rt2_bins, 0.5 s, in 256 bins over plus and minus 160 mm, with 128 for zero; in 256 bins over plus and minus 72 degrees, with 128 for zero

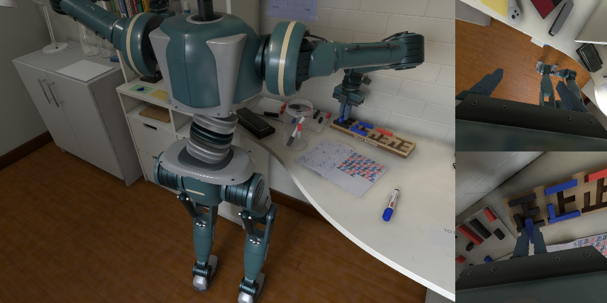R 453 -375 71, 0 0 -100, -46 -89 0, 10. L 313 337 355, 0 0 -100, 0 -100 0, 110. Base. Camera -684 -364 756, 71 33 -63, 38 -92 -5

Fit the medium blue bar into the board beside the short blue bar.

0 124 70 121 128 128 134 254 128 128 128 128 128 128 0 128 128 128
